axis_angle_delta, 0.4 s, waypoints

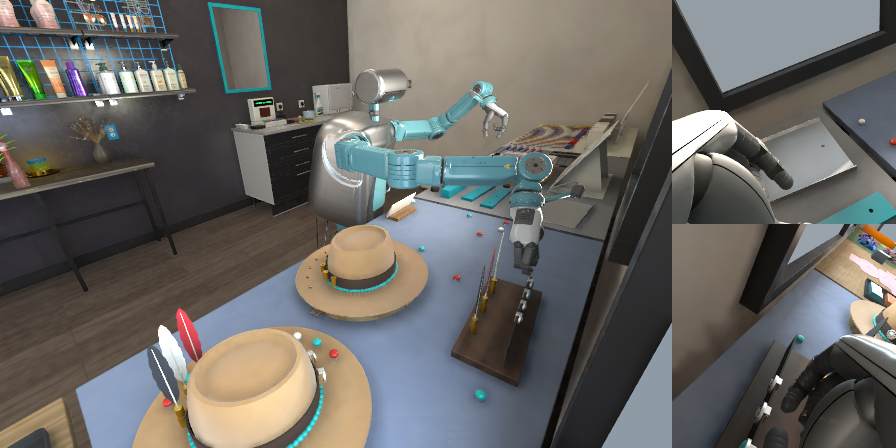R 642 -545 916, 22 -6 -97, -32 -95 -2, 8, tips 18 31 106, 18 63 108, 6 43 74. L 564 260 1062, -15 -40 -91, -94 35 0, 21, tips 15 -22 124, 15 -71 126, 6 -44 74. Base. Camera 492 -1209 1320, -38 82 -44, 92 40 -6

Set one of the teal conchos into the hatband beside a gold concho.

right position: 0.0 0.2 -6.2; rotation: 0.11 -0.14 0.98 0.6; gripper: 0.8; thumb: 0.0 0.0 0.0; index: 0.0 0.0 0.0; middle: 0.0 0.0 0.0
left position: 0.0 0.0 0.0; gripper: 2.1; thumb: 0.0 0.0 0.0; index: 0.0 0.0 0.0; middle: 0.0 0.0 0.0
base: 0.0 0.0 0.0
